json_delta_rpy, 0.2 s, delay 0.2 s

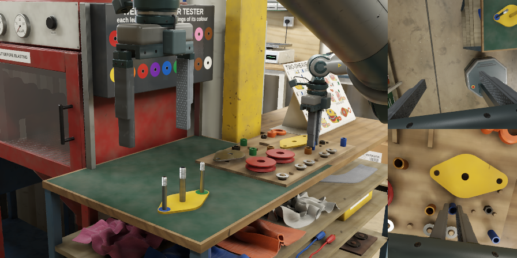R 507 -517 35, 0 0 -100, -9 -100 0, 18. L 408 417 282, 0 0 -100, 0 -100 0, 128. Base. Camera -68 985 474, 56 -79 -25, -81 -58 2

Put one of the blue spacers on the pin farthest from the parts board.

{"right": {"position": {"x": -0.2, "y": 1.2, "z": 26.8}, "grip": 0.08}}
